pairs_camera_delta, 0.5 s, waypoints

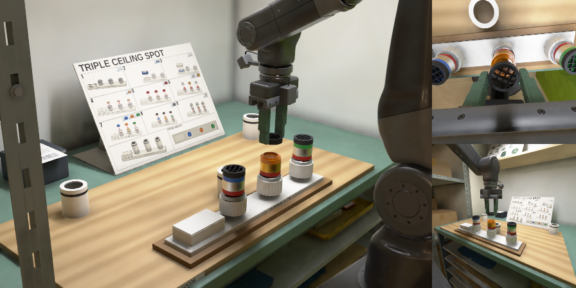R 119 -19 1154, -1 93 36, 67 -26 70, 44. Base. Camera 574, 1 -93 -36

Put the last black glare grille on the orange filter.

position x=+0 y=+24 z=+9 rotation rx=+0.1 ry=-0.6 rz=+0.0 grip=-11 | base forward=+0 left=+0 turn_left=+0.0
